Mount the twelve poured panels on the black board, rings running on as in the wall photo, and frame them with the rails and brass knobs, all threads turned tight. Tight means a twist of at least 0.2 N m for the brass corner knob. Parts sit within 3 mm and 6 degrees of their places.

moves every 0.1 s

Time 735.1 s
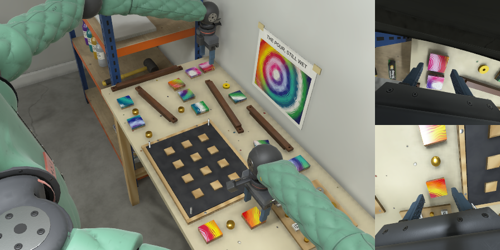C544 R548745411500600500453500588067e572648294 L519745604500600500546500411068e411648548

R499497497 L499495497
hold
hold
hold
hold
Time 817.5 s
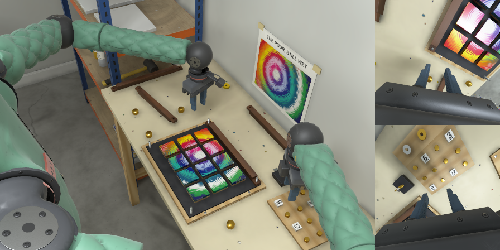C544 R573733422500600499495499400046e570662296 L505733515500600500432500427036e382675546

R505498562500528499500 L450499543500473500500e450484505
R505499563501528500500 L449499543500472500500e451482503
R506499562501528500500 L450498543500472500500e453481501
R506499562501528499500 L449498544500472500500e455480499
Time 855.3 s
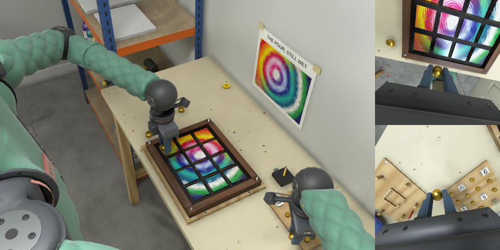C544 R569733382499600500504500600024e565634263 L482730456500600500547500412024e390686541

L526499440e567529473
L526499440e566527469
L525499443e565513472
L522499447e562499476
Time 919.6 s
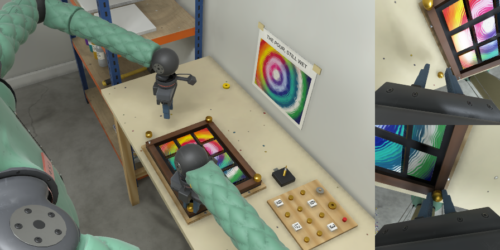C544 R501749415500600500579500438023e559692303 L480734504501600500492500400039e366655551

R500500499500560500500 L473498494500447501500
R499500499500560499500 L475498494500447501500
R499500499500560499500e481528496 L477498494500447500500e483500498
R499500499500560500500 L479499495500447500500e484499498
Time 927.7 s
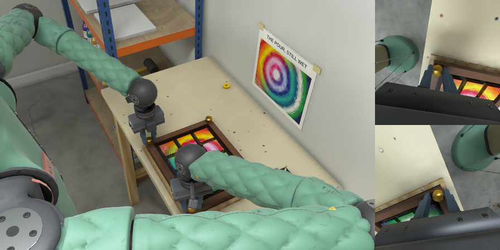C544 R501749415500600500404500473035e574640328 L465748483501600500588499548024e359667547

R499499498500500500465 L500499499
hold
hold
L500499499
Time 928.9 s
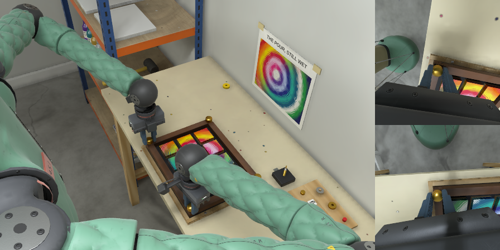C544 R501749415499600499447500585023e572656318 L465748483500600500588500548024e360667547

R500499500500556500500
R500499500501558500500e494525489
R500499499501558500500
R500499500500556500500
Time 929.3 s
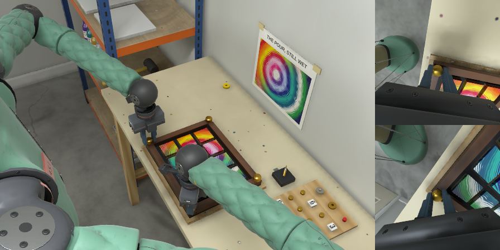C544 R501749415499600500529500596023e570667313 L465748483500600500588500548024e360667547

R500499500500556499500
R500499500501558499500e491525491
R500499500501558500500
R500499500501557500500
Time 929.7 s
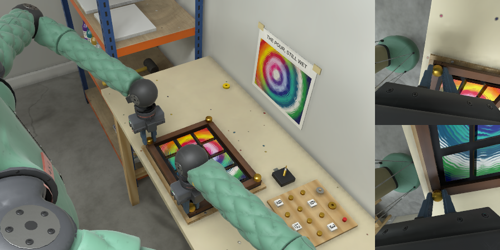C544 R501749415500600500591500540023e566678308 L465748483500600500588500548024e360667547

R500499500500556500500
R500499500500557500500e489525494
R500499500501558499500
R500499500501558499500
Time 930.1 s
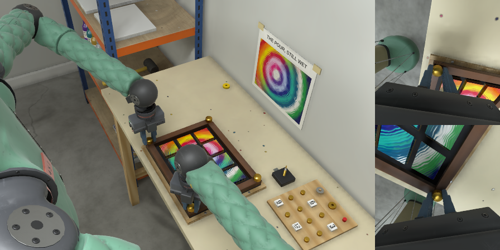C544 R501749415500600500591500458023e561689304 L465748483500600500588500548024e360667547

R500499500500560500500
R500499500500561500500e484528495
R500499500500559499500
R500499500500559499500
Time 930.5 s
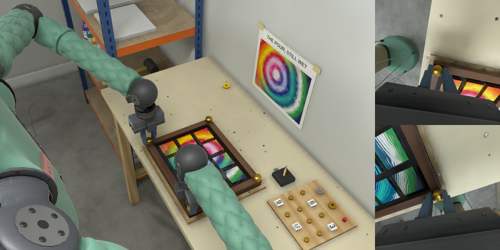C544 R501749415500600499524499403023e554702301 L465748483500600500588500548024e360667547

R500499500501559499500
R500499500501553500500e482525497
R500499499501531500500
R500499500500511500500
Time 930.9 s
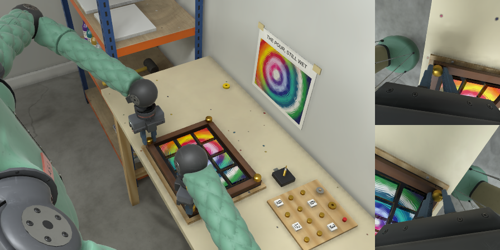C544 R501749415500600500464500407023e547711299 L465748483500600500588500548024e360667547

hold
hold
L499501498
R500499499501499500512 L499502499
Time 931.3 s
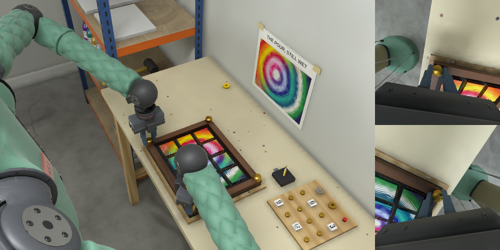C544 R501749414500600499463499407023e547712299 L465748483500600500588500548024e360667547

L500501499
hold
hold
R499498500500496500500 L499501499500504500500
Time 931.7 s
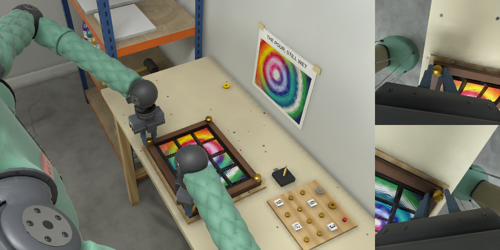C544 R501749415500600500464500407035e547712299 L465748483500600500588500547024e360667547

R499498499500476500500 L499501499500524500500
R500499499500455500500 L499501499500545500500
R500499499500446500500 L499501499500554500500e508493502
R499499499500443500500 L499501499500557500500
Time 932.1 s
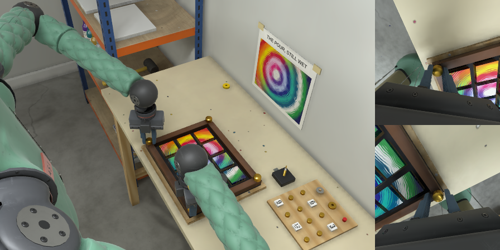C544 R501749415500600500528500404035e552704301 L465748483500600500599500485024e361665548

R499499499500442500500 L499501499500558500500
R500498498500443500500e518471508 L498501499500558500500e508492502
R500498498500444500500 L498501499500558500500
R500498499500443501500 L498501499501558500500
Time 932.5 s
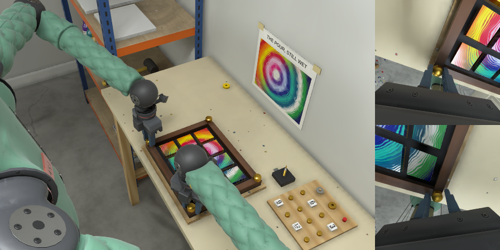C544 R501749415501600500591499457035e560692304 L465748483500600499554499416024e362661549

R499498499500444501500e513473509 L498501499501557500500e508494502
R499498499500442500500 L498501499500559500500
R499499499500443500500 L498501500500558501500
R499499499500442501500 L498501500501558500500e509493502
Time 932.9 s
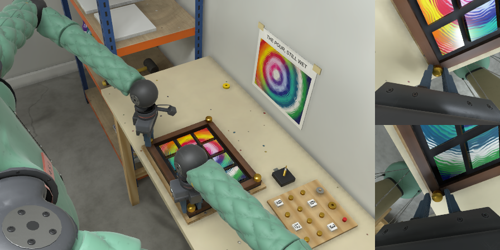C544 R501749415500600500592500540035e565681308 L465748483500600499472499404024e364658550

R500498499500443501500 L498501500501557500500
R500498499500443500500e510472512 L498501500501558501500
R499499499500444500500 L498501500501557501500
R499499499500442500500 L498501500501558500500
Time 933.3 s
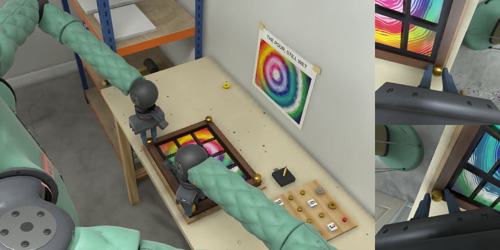C544 R501749415500600500530500595035e569669312 L465748483500600500410500457024e366655551

R500499498500443501500 L499501501500557500500e509492502
R500498498500442501500 L499501501501559500500
R500498499500443500500e506473515 L499501501501559500500
R499499500500443500500 L499501501501558500500
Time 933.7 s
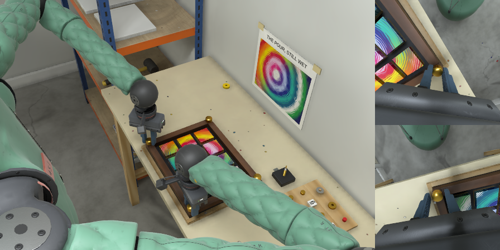C544 R501749415500600500448500585035e572658317 L465749483500600500409500541024e368651552

R500499499500444500500 L499501501501557500500e510491502
R500499499500442500500 L499501500501558500500
R500498499500443500500e503472517 L500501500501558500500
R499498499500442500500 L500501500500558500500
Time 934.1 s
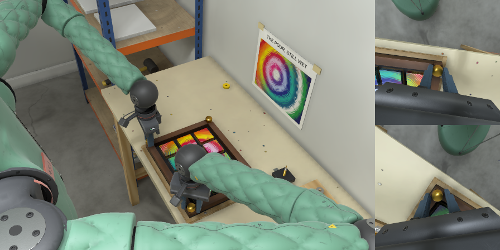C544 R501749415500600500401500517035e574647324 L465749483500600500470500596024e371647552

R500498498500445500500 L500501500500556500500
R499499498500462500500 L500501500501539500500e508494502
R500499499500485500500 L500501500501516500500
hold
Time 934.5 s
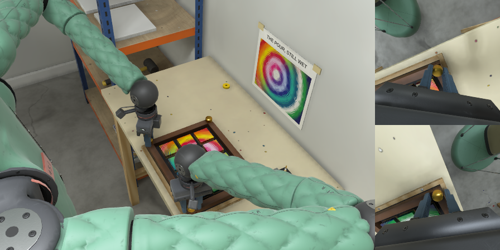C544 R501749415500600500404500472035e574640328 L465749483500600500515500599024e373645553

hold
R499499498500500500465 L500501500500500499511
hold
R500499499
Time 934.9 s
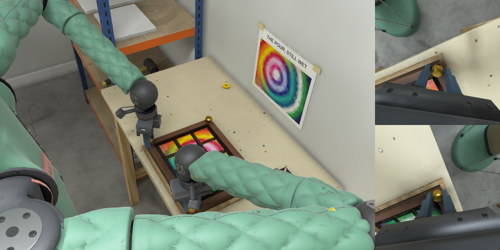C544 R501749415500600500404500472024e574640328 L465749483500600500515500599035e372645553

hold
R500499499500502500500 L500498498501499500500
R500499499500519500500 L499498498501481500500
R500499499500542500500 L499498499500458500500
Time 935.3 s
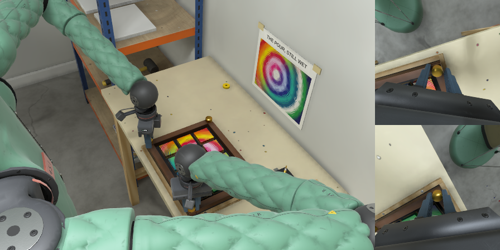C544 R501749415500600499400500491024e574641327 L465749483500600500496500600035e372645553

R500499499500554500500e498525487 L499498499500446500500e499508499
R500499499500558500500 L500498498500443500500
R500499499500558500500 L500499498500442500500
R500499499500558500500 L499499499500442500500e498511498
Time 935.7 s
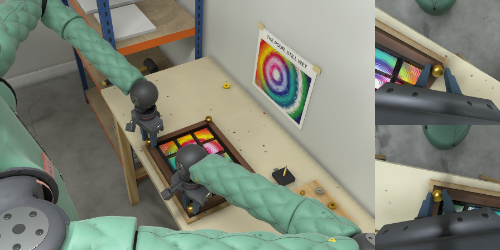C544 R501749415499600499428500570024e573653320 L465749483500600500422500562035e370650552

R500499500500556499500 L499498499500444500500
R500499500500556499500e495525490 L500498499500444500500
R499499500501557500500 L499499499500443500500
R499499500501556500500 L499499499500444500500e500506499
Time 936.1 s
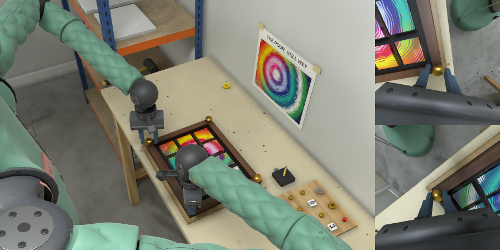C544 R501749415499600500504500600023e571664315 L465749483500600500401500484035e367653551

R500499500501558500500 L499499499500442500500
R500499500501558500500e492524491 L500499499500442500500
R500499500500558500500 L500499498500442500500
R500499500500556500500 L500498499500444500500
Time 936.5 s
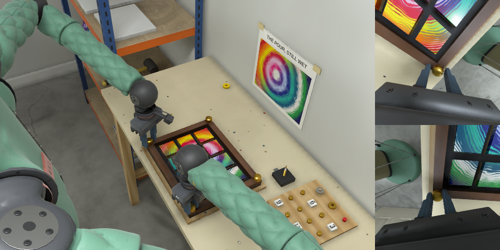C544 R501749414499600500578501562023e567674310 L465749483500600500448500415035e365656550

R500499500501557499500 L500499499500443500500e500509498
R500499500501557499500 L500499499500443500500
R500499500501557500500 L500498498500444500500
R500499500501557500500e488525494 L499498498500444500500e500508498
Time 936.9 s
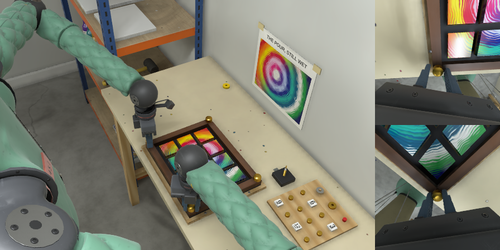C544 R501749414500600500598500482023e562686305 L465749483500600500529500404035e363660549

R500499500500556500500 L499498499500444500500
R500499500500557500500 L500498500500442500500
R500499500500557499500 L500499499500442500500e500509498
R500499500501558499500 L500499498500442500500
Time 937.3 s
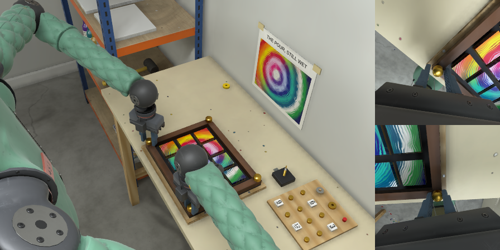C544 R501749414500600500552500415023e557697302 L465748483500600500591500459035e362663549

R500499500501557499500e483526496 L500499498500443500500
R500499500500558500500 L499498499500443500500
R500499500500558500500 L499498499500443500500
R500499500500542500500 L499499499500458500500e502506498
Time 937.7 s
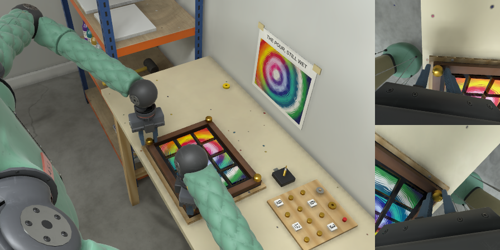C544 R501749414500600499472499404023e548709299 L464748483500600500592500539035e360667547

R500499500501519500500 L500499499500481500500
hold
hold
R500499500500499499512 L500498499501500500466
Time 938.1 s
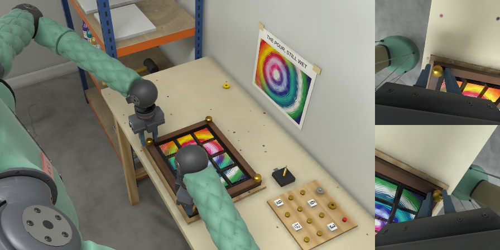C544 R501749414500600500463500407023e546712299 L465748483500600500588500547035e360667547

hold
L500499498500500500500
hold
R499499499501494500500 L500499499500506500500
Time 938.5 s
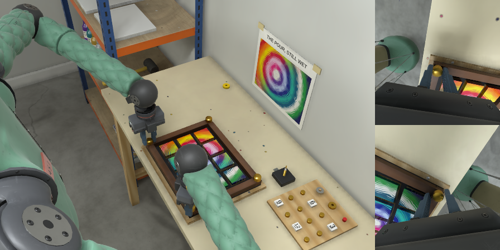C544 R501749415501600500465500406035e546712299 L465748483500600500588500547024e360667547

R499499499500474500500 L500499499500526500500
R499498498500454500500e519475506 L500499498500546500500
R500498498500445500500 L499499498500555500500
R500499499500444501500 L499499498500556500500e507492503
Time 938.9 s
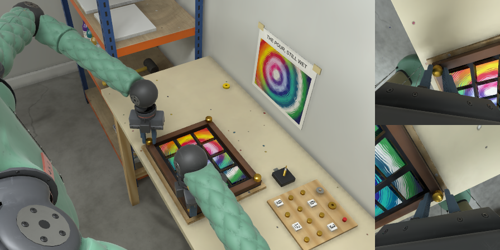C544 R501749415501600500530500405035e553703301 L465748483500600500598500482024e361665548

R499499499500442501500 L499499498500558500500
R499498499500443500500 L499499498500558500500
R499498499500443500500e516471509 L498499498500558500500e507492502
R499498499500442500500 L498499499500557500500
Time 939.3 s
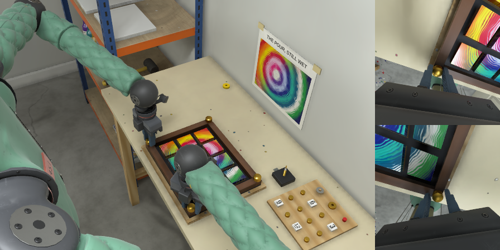C544 R501749415501600500592500460035e560692304 L465748483501600500551500414024e363662549

R500498499500442500500 L498499499500558500500
R499499499500443501500 L498499499500557500500
R499498499500444501500e512473510 L498499499500556500500e509492503
R499498499500443500500 L498499500501557501500
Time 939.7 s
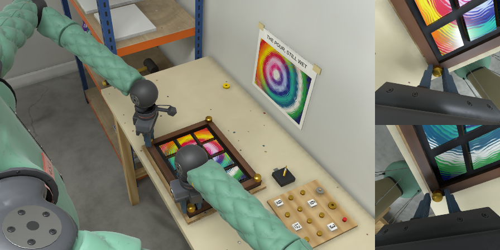C544 R501749415500600500591500543035e565680308 L465748482501600499469499405024e364658550

R500499499500443500500 L498499500501557501500
R500499499500443500500 L498499500501557500500e509492502
R500498498500444500500 L498499500501556500500
R500498498500443501500e508472512 L498499501501557500500
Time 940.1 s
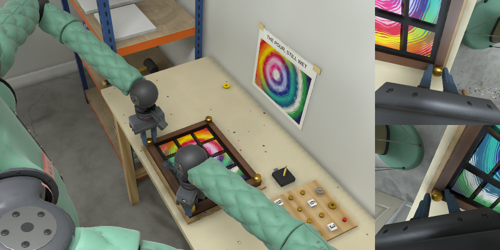C544 R501749415500600500527500596035e569669312 L465748482500600499408500461024e366654551

R499499499500444501500 L498499501501557500500
R499499499500444500500 L499499501501557500500
R499499499500443500500 L499499501501557500500e510491502
R500499499500443500500 L499499501501556500500
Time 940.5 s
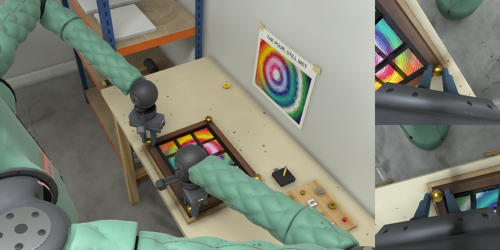C544 R501749415500600500447500585035e572658318 L465749482500600499409500542024e368651552

R500499499500442500500e505471516 L499499501501557500500
R500498498500442500500 L500499501501558500500
R500498499500443500500 L500499501501557500500
R500499499500444500500 L500499500500557499500e508490502
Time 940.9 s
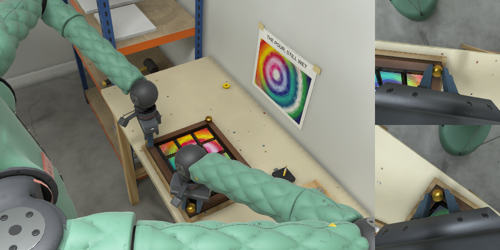C544 R501749415500600500401500515035e574646324 L464749483499600500473500596024e370648552

R500499499500447500500 L500499500500554499500
R499498498500464500500 L500499500501536500500
hold
R500499498500498500500 L500499499500502499500
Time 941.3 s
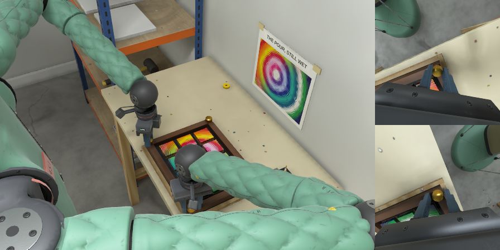C544 R501749415500600500404500473035e574640328 L464749483500600500515500599024e372645553

R500499499
hold
R499499499500500500465 L500499500501500500511
hold
hold
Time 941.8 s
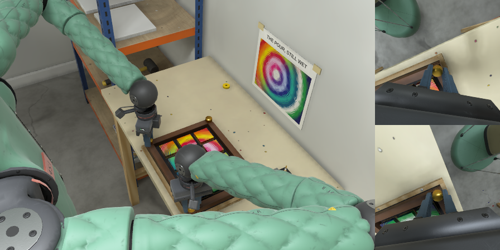C544 R501749415500600500404499472024e574640328 L465749483500600500516500599025e372645553

hold
R500499499500503499500 L500498498500497500500
R500499499500522499500 L500498498500478500500
R500499499500543500500e499518491 L500499499500457500500
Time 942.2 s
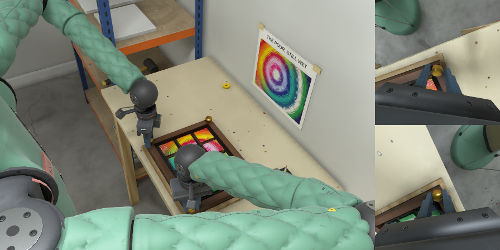C544 R501749415500600499401500485024e574642327 L465749483500600500502500600035e372646553

R500499499500555500500 L499499499500446500500
R500499499500557500500 L499498498500443500500e499508499
R500499499500557500500 L499498498500442500500
R500499499501557500500 L500499499500443500500
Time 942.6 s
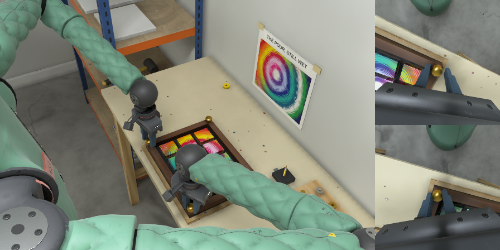C544 R501749415500600499423500563024e573652321 L465748483500600500427500569035e369649552

R499499499501556500500 L500499499500444500500e499508499
R499499499500557500500 L500499499501443500500
R499499499500557500500e494525490 L499499499500443501500
R499499500500557500500 L499499499500443500500
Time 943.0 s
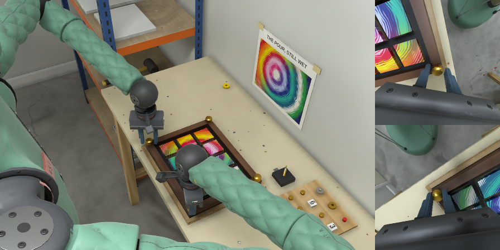C544 R501749415500600500497500600024e571664315 L465749483500600500400500491035e367653551

R499499500501556500500 L500499499500444500500
R499499500501557500500 L500499498500443500500e501509498
R499499500500557500500 L500499498500443500500
R499499500500556500500e492524491 L500498499500444500500
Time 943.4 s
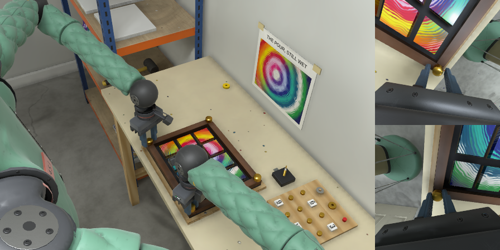C544 R501749414500600500573500569024e567675310 L465749483500600500441500419035e365656550

R499499500501557500500 L499499499500444500500
R500499500501558500500 L499499499500443500500e501508498
R500499500501557500500 L500499499500443500500
R500499500501556499500 L500498499500443500500
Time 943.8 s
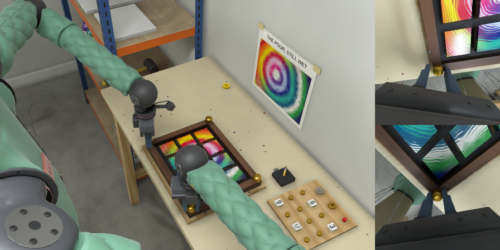C544 R501749414500600500600500491024e563686305 L465749483500600499521499402035e363660550

R500499500500557499500e487525495 L500499499500442500500e500509498
R500499500500557500500 L500499499500443500500
R500499500500558500500 L500499498500442500500
R500499500501557499500 L500498498500443500500e500509498
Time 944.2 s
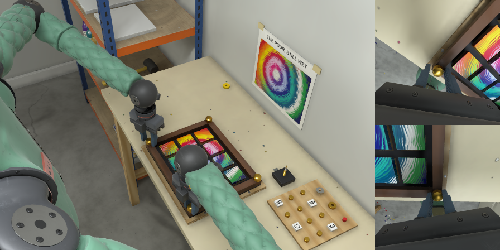C544 R501749414500600500559500419024e556698302 L465749483500600500588499452035e361664548

R500499500501557499500e484526496 L500498499500444500500
R500499500500557500500 L499499499500443500500
R500499500500556500500 L499499499500444500500
R500499500500540500500 L500499498500460500500
